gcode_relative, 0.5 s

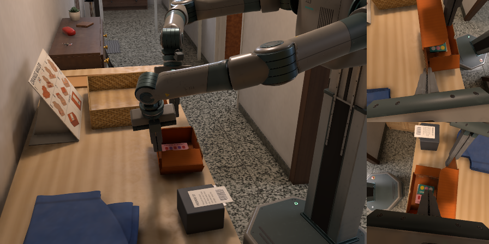R 632 -68 183, 9 34 -94, 97 -23 1, 2. L 737 52 138, -17 -33 -93, -97 23 10, 2. Base. Camera 1074 1109 788, -33 -83 -45, -93 37 0

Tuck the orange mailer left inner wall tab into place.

T1 G91 G1 X-22.3 Y-108.5 Z-7.0 A-0.2 B0.1 C-0.1 S20.0
T2 G91 G1 X0.0 Y-0.4 Z0.0 A0.0 B0.0 C0.0 S0.1
